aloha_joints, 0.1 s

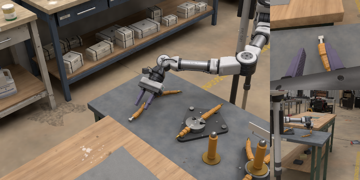R joints -8 81 89 79 153 70 -77, 933 -326 921, 83 -6 -56, -7 -100 0, 42. Torso joints 634. Base. Camera 1933 375 1875, -66 -48 -58, -56 83 -6
[-0.142, 1.411, 1.553, 1.378, 2.671, 1.229, -1.350, 0.38, 0.634, 0.000, 0.000, 0.000]

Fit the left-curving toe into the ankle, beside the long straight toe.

[-0.089, 1.429, 1.602, 1.301, 2.651, 1.187, -1.391, 0.38, 0.633, 0.000, 0.000, 0.000]
